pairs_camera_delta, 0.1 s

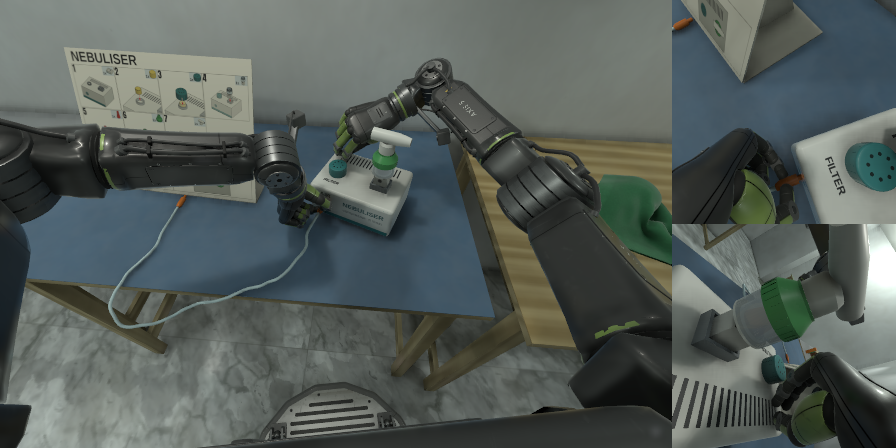R 24 -160 627, -47 34 82, -77 30 -57, 3, tips 11 36 124, 22 52 124, 6 56 126, -10 40 66, -21 39 60. L -30 -26 602, 67 35 65, 72 -11 -68, 1, tips 18 -33 107, 19 -54 109, 7 -45 63, -10 -44 56, -22 -42 50. Base. Camera 491, 0 -63 -78

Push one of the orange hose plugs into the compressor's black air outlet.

R: position x=+0 y=-1 z=+5 rotation rx=-0.1 ry=+0.0 rz=-0.1 grip=+7 thumb thumb_x=+7 thumb_y=-2 thumb_z=+2 index index_x=+2 index_y=+7 index_z=+2 middle middle_x=+0 middle_y=+1 middle_z=+0 ring ring_x=+0 ring_y=+0 ring_z=+0 little little_x=+0 little_y=+0 little_z=+0 | L: position x=-1 y=+0 z=+3 rotation rx=+0.1 ry=+0.1 rz=+0.0 grip=-1 thumb thumb_x=+3 thumb_y=-18 thumb_z=-12 index index_x=+5 index_y=+22 index_z=-19 middle middle_x=+0 middle_y=+0 middle_z=+0 ring ring_x=+0 ring_y=+0 ring_z=+0 little little_x=+0 little_y=+0 little_z=+0 | base forward=+0 left=+0 turn_left=+0.0
